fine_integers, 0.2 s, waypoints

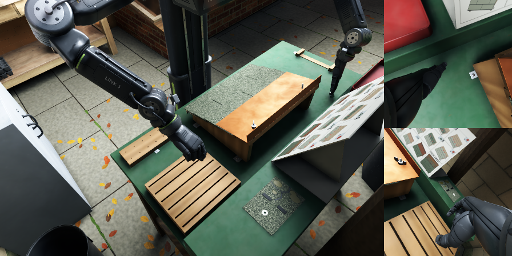R 370 -382 1001, -1 1 -100, 96 29 0, 29, tips 12 10 104, 13 68 105, 5 36 62, -8 34 56, -18 33 50. L 390 301 894, -68 -38 -62, -65 -8 76, 24, tips 47 -87 62, 22 -120 81, 5 -128 86, -15 -120 84, -33 -103 72. Base. Camera 724 -628 1625, -53 38 -76, 65 76 -8
37026,-38226,100103,-18664,-25161,-31,2938,1217,1018,10436,1279,6805,10520,537,3627,6248,-845,3361,5551,-1754,3298,4982,39036,30067,89432,18065,-13937,-4362,2413,4652,-8746,6240,2224,-12008,8130,513,-12828,8646,-1466,-12010,8395,-3323,-10306,7198,0,0,0

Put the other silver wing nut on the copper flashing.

37040,-38209,100106,-18671,-25169,-29,2935,1225,1026,10438,1282,6824,10521,537,3613,6162,-853,3353,5477,-1727,3300,4996,37978,33921,89217,18074,-13778,-4505,2436,4736,-8724,6203,2221,-11980,8178,-166,-12983,8378,-1468,-12146,8179,-3322,-10315,7186,-20,13,1
